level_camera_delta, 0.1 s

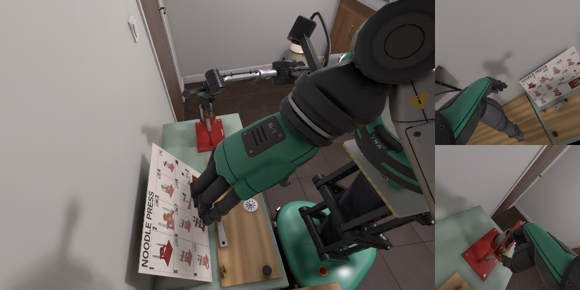R -102 601 723, -1 100 0, -41 0 91, 10, tips 10 29 123, 16 65 125, 6 44 65, -10 41 58, -21 41 52. L 14 276 156, 0 100 0, 99 0 17, 96, tips 15 12 123, 21 -106 124, 4 -106 125, -13 -107 122, -28 -104 102. Base. Camera 837, -7 75 65, 100 9 0

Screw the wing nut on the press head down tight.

R502499501500513500490t506505499i499494499m500501499r500502499l501500500 L501499500500500500500 B500500500
